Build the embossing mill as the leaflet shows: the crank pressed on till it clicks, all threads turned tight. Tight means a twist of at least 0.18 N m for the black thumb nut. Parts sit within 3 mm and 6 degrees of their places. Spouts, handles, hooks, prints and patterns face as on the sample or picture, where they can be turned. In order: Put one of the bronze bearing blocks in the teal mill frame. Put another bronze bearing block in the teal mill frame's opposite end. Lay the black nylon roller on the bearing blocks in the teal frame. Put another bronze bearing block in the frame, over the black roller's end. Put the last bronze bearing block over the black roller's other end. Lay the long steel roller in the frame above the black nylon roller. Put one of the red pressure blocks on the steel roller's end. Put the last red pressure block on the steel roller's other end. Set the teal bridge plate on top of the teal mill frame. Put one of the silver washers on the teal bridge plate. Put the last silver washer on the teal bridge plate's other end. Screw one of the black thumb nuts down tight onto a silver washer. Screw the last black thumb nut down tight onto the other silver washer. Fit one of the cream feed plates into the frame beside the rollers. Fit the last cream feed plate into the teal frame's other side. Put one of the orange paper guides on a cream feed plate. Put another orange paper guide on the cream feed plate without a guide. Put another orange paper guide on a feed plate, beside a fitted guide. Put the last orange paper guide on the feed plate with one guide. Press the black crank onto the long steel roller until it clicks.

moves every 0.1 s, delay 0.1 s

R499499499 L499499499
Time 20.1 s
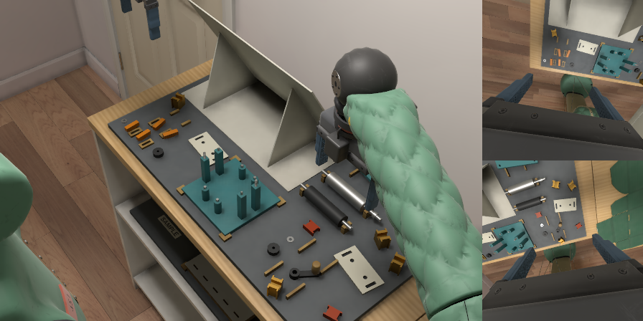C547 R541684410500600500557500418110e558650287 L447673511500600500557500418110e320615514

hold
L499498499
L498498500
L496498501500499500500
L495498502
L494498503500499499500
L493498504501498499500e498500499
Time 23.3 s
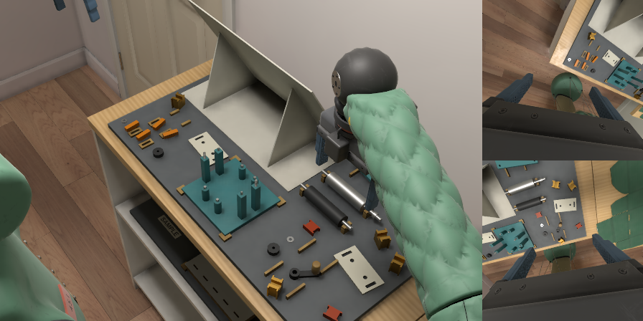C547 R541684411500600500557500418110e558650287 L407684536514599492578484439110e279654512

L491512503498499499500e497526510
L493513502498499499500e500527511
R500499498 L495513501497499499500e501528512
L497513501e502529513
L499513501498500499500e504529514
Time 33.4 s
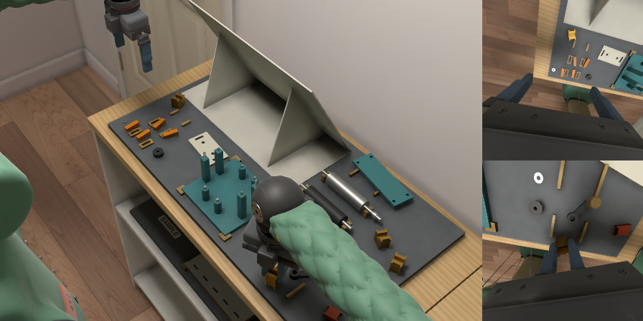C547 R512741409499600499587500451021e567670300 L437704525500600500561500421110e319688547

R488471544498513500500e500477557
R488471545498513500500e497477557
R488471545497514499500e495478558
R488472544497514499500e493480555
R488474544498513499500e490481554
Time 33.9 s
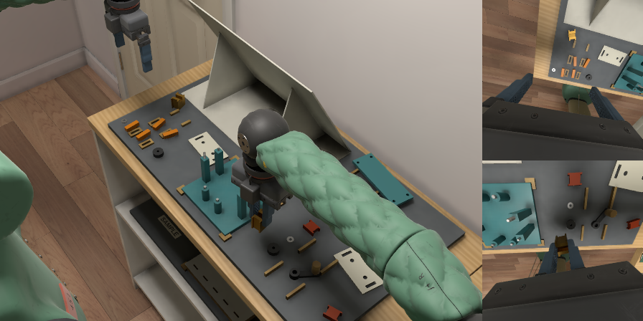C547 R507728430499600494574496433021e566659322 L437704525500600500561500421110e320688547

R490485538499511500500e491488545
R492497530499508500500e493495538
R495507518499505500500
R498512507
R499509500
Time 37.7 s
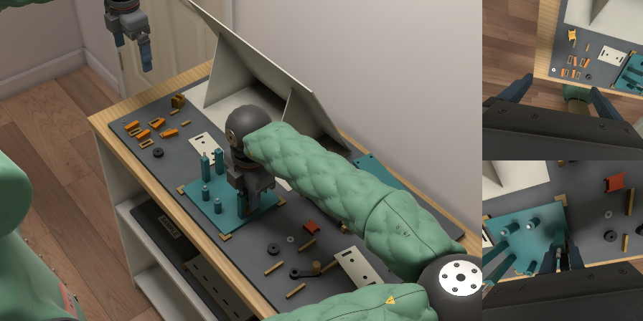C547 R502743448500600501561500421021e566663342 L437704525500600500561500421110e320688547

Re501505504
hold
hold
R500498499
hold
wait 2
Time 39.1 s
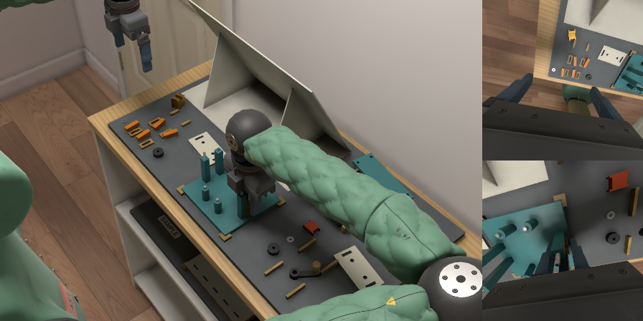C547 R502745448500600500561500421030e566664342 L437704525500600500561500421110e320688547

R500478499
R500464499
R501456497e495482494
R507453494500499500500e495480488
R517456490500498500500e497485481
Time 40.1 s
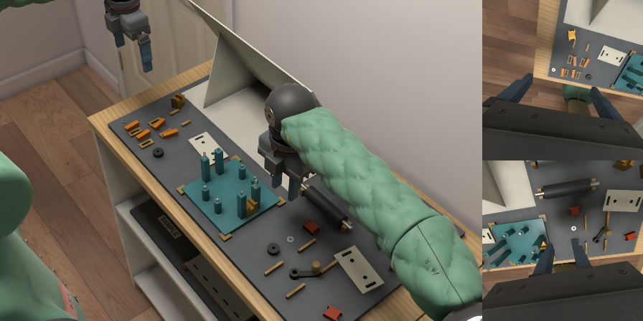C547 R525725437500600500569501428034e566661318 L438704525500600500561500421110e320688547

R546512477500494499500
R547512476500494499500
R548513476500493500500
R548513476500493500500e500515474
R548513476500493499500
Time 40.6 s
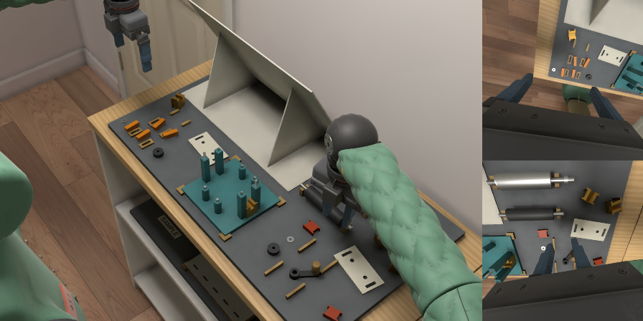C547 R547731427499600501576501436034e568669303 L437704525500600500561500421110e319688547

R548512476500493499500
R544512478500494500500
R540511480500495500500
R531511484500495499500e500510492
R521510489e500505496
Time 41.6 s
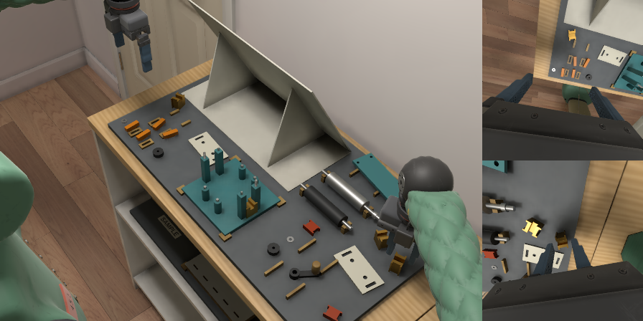C547 R575742414500600500585500447034e566678287 L437704525500600500561500421110e319688547

R499499499
hold
R499499499
R499499499
hold
R499499499
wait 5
R500503499
R500508499500499500500
R500512499
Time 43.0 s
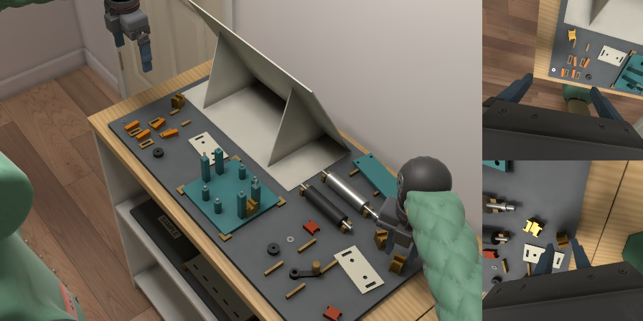C547 R575743414500600500585500447034e566679288 L437704525500600500561500421110e319688547

R500513499
R500510499
hold
R500500498
R500499498500500500466
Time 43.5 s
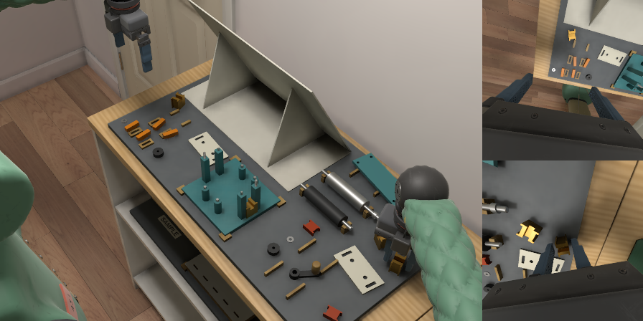C547 R575748414500600500585500448034e567681288 L437704525500600500561500421110e319688547

hold
hold
hold
hold
hold
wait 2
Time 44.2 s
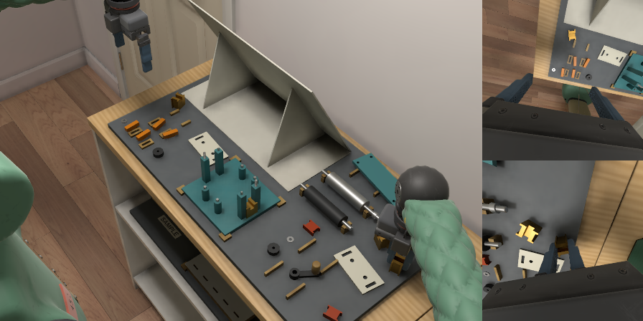C547 R575748414500600500585500448021e567681288 L437704525500600500561500421110e319688547

hold
hold
R498489500
R495479502500501500500
R485472508500502500500e501487512
R474471516501503501500e502485519
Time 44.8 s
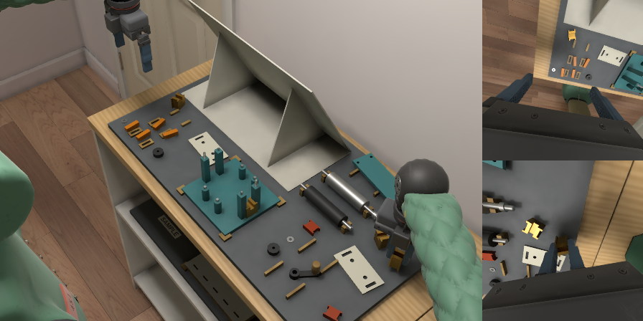C547 R574743415500600500585500447021e567680288 L437704525500600500561500421110e319688547

R463475523501504501500e503485527
R458481526500505501500
R455485527500505502500
R456485527500505502500e503489537
R455485527500504502500e502487538
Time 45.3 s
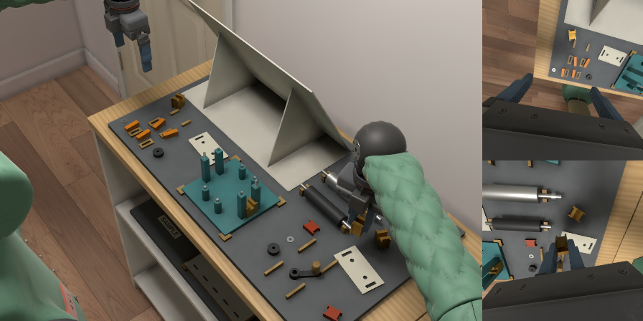C547 R551732429498600500580502439021e568670304 L437704525500600500561500421110e319688547

R454485528500505501500e501486540
R454485528501505502500e500489541
R454485528501505502500e499490542
R455485528501505502500e497489543
R455485528500505501500e495486545
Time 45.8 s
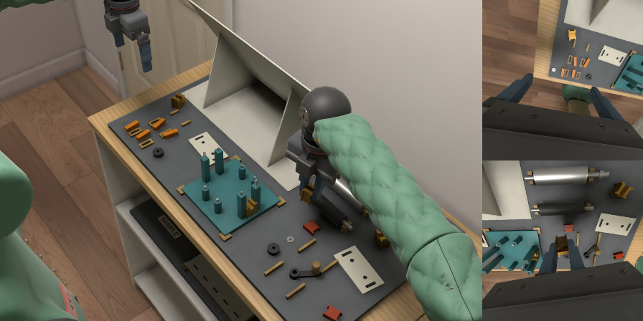C547 R530726443495600501574504433021e568664319 L437704525500600500561500421110e319688547

R454485528500505501500e494488545
R454484527500505502500e493489544
R456485527500505502500e491489544
R456485527500505502500e489488545
R455485528500505502500e487489546
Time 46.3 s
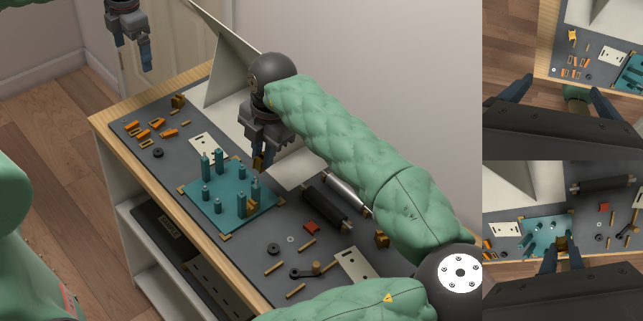C547 R506719458493600500568505427021e563656341 L437704525500600500561500421110e320688547

R455486528501504501500e485490546
R457493526501504501500e485493544
R460501524500505501500e486498542
R474515515e492507532
R486526507500502501500e499515521
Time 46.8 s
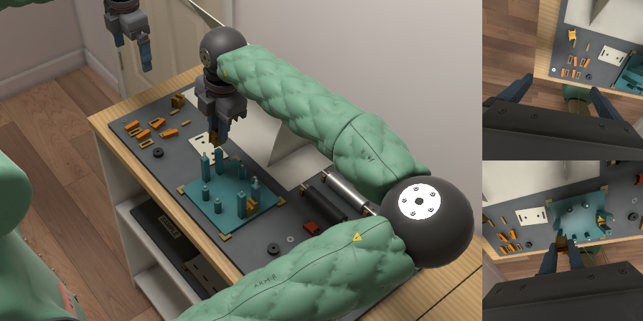C547 R483718473491600501561506421021e555650365 L437704525500600500561500421110e320688547

R496525501e503516511
R500517498e502513508
R500507498e501508505
R499501499e500505505
R499499499e500504504
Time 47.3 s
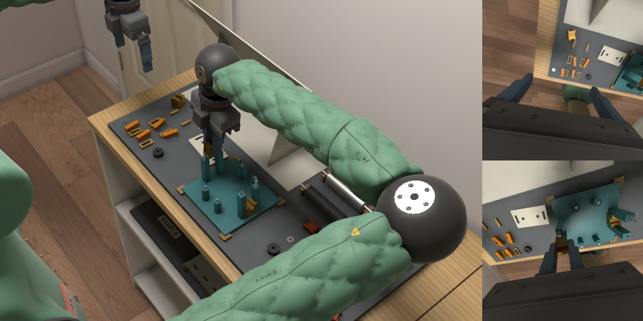C547 R482726474490600501560507421021e556654368 L437704525500600500561500421110e320688547

Re500504504
hold
hold
R501498498
hold
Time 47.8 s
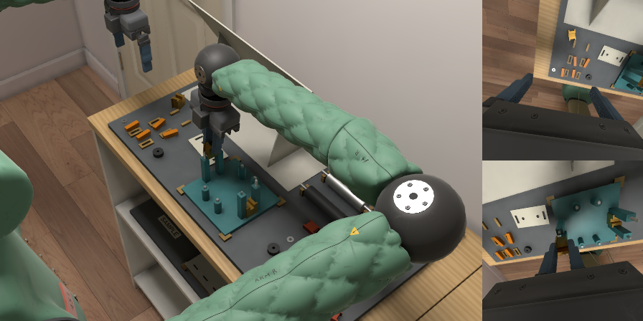C547 R482726474490600501560507421021e556654368 L437704525500600500561500421110e320688547

hold
R500498498
hold
hold
R500498499
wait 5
R499498499
hold
hold
hold
R499499499
R499501499
R499502499
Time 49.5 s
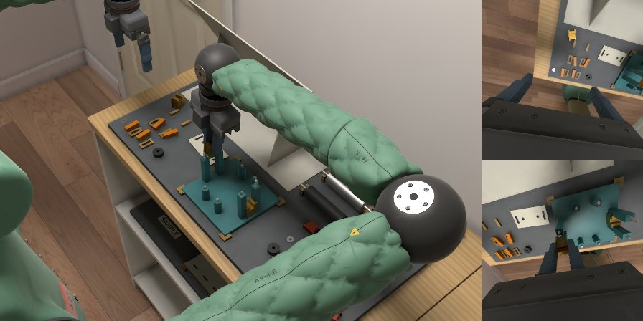C547 R483726474490600501560507421021e556654367 L437704525500600500561500421110e320688547

R500501500
hold
R500500501
R499500500500501499500
R499501499500501496500
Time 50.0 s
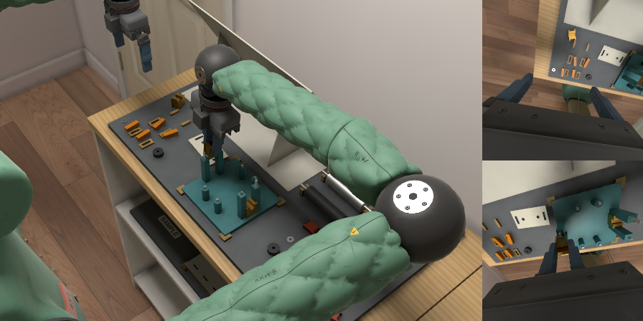C547 R483727474490600501560507421021e556655368 L437704525500600500561500421110e320688547

R498500499500500494500
R498501499499500493500
R498501499499500495500
hold
hold
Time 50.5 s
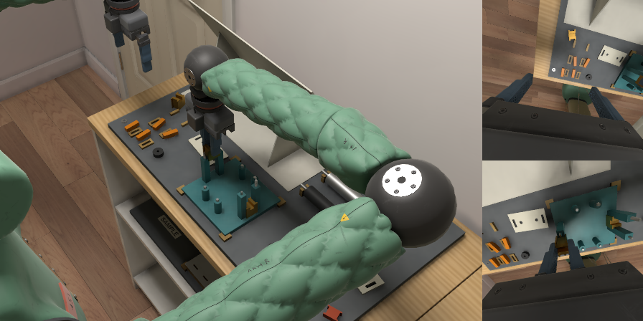C547 R482728474500600499560500420021e552651372 L437704525500600500561500421110e320688547

R500499499501500500500
hold
hold
R499506499
R499515499e501509508
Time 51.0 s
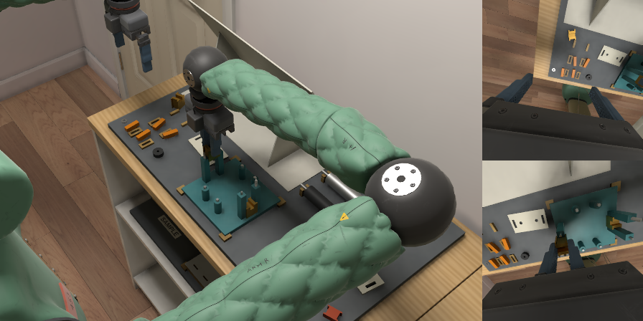C547 R482729474500600500560500420021e552651372 L437704525500600500561500421110e320688547

R499521499
R499521499
R499522499
R499521499
R499517499
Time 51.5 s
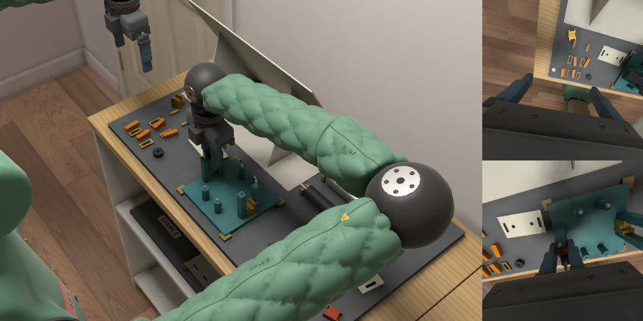C547 R482740474500600500560500420021e554655374 L437704525500600500561500421110e320687547

R499512499
R499506499
hold
hold
R500498499
hold
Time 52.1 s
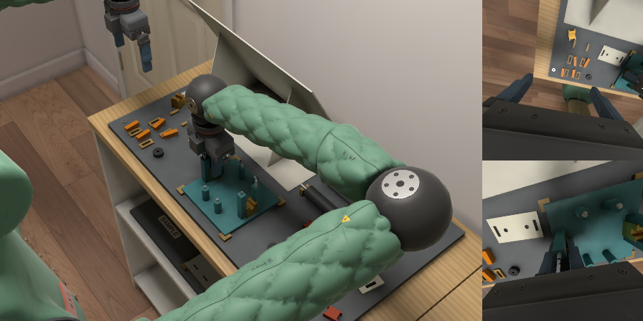C547 R482745474500600500561500420021e554659376 L437704525500600500561500421110e320687547

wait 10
R500499498500500500510
R500499498500500500509
hold
hold
R499498499
hold
hold
R500499499
hold
R500498499
R499490499
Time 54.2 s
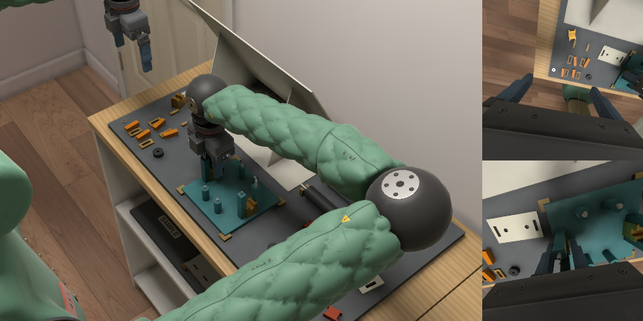C547 R482745474500600500560500420030e554659375 L437704525500600500561500421110e320687547

R499481499
R499468499
R500458498e496484495
R503451494500504500500e496478489
R508453487500509500500e498478482
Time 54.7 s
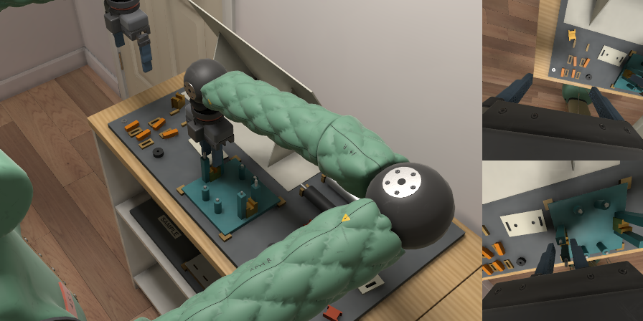C547 R482734474500600500560500420030e553653373 L437704525500600500561500421110e320687547

R518470476500518500500e504485471
R528487465500527500512e510491460
R535501462500532500500e512497457
R539505464500533500500e511499457
R543507472500532500500e509502462
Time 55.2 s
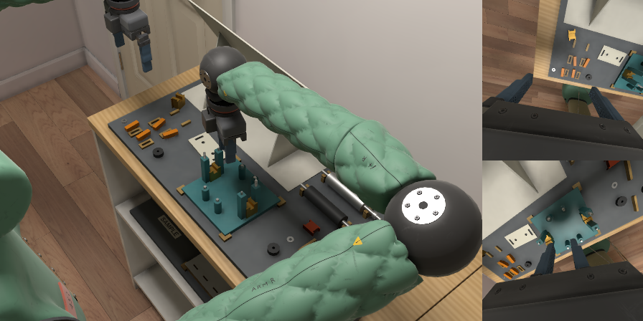C547 R493721461500600500527500404041e556644354 L438704525500600500561500421110e320687547

R547506478500533500500e508503466
R549505486500533500500e506504473
R552505490500533500500e505505478
R552505493500532500500e504506483
R552505495500532500500e503504488
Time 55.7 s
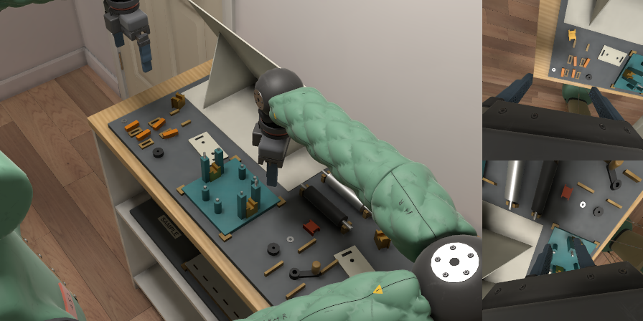C547 R518725452500600500468500405042e560645335 L437704525500600500561500421110e320688547

R548510496500531499500e504507493
R543516497500530499500e505510497
R529524498500522499500e505512503
R517528498500514500500e505513507
R505525498500506500500
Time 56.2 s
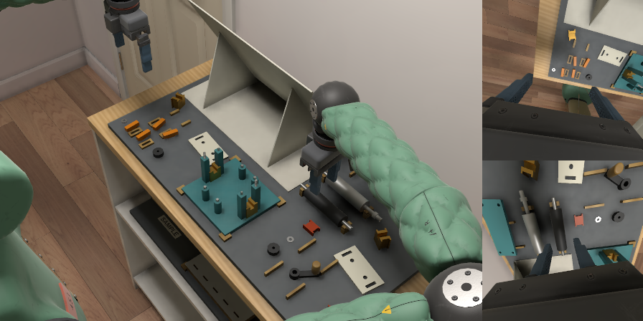C547 R541733450500600500424500435042e562648329 L437704525500600500561500421110e319688547

R501517499
R499509499
hold
hold
hold
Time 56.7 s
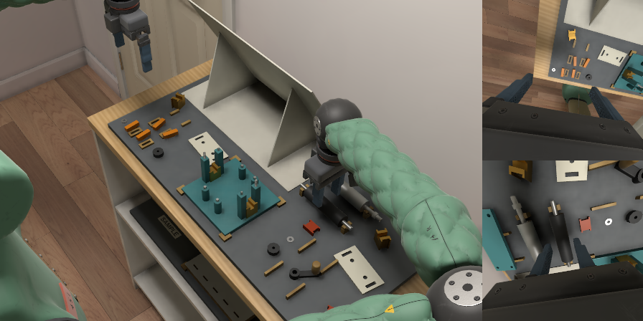C547 R543741450500600500421500439042e563651330 L437704525500600500561500421110e319688547

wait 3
R500503498
R500507498
R500512498
R500514499
R500513499
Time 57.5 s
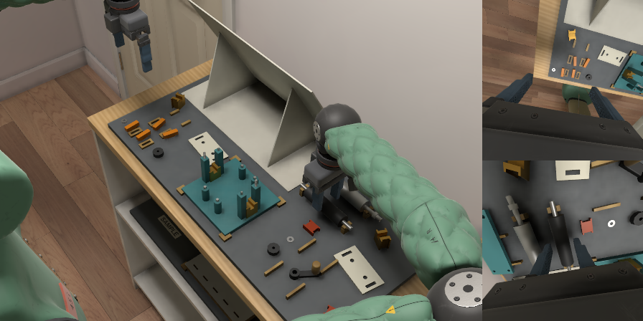C547 R543745450500600500421500439042e564653330 L437704525500600500561500421110e320688547

R500510499
R499506499
R499503499
hold
hold
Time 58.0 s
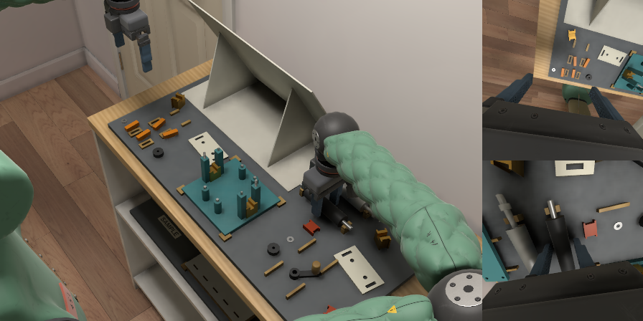C547 R543750450500600500421500439042e564655331 L437704525500600500561500421110e319688547

R500498498501501499460
R500498498501501499460
R500499499500500500460
R500499499500499500467
R500499499500500500500
